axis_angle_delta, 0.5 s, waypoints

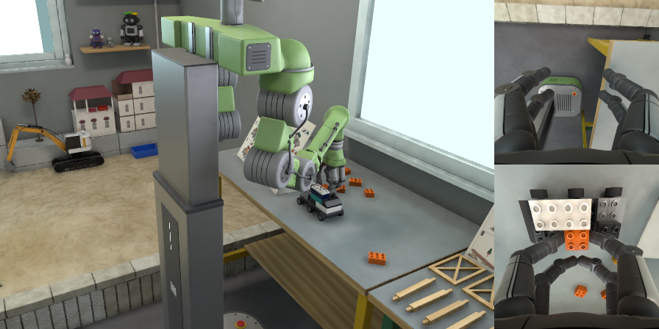R 415 -18 87, -1 0 -100, 3 100 0, 29, tips 18 -22 146, 18 24 147, -18 8 142, -18 -6 141. L 148 593 59, 0 0 -100, 100 1 0, 72, tips 18 44 147, 18 -44 146, -18 -43 147, -18 43 147. Base. Camera -559 -1125 798, 46 79 -40, 87 -49 2

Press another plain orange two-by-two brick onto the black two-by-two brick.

right position: 0.5 0.1 2.3; rotation: 0.00 -0.04 1.00 3.6; gripper: 5.6; thumb: 0.0 -1.4 0.0; index: 0.0 1.1 0.0; middle: 0.0 2.4 0.4; ring: 0.0 -2.7 0.5
left position: 0.0 0.0 0.0; rotation: -0.16 -0.99 0.03 0.1; gripper: 7.2; thumb: 0.0 0.0 0.0; index: 0.0 0.0 0.0; middle: 0.0 0.0 0.0; ring: 0.0 0.0 0.0
base: 0.0 0.0 0.0
